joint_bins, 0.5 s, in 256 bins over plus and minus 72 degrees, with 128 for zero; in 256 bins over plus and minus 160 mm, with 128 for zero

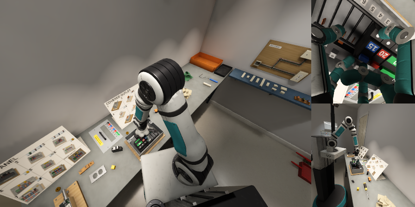R joints -32 27 136 -1 15 -70, 364 185 115, 2 1 -100, -23 97 0, 55, tips 0 -61 147, 53 -17 147, -12 -17 93, -14 20 147, -24 -8 148. Torso joints 830. Base. Camera 16 170 921, 62 -15 -77, -23 -97 0

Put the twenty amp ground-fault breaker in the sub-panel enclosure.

130 120 127 129 137 121 88 128 128 128 128 128 128 128 128 128 128 128 128 128 128 128 128 128 128 128
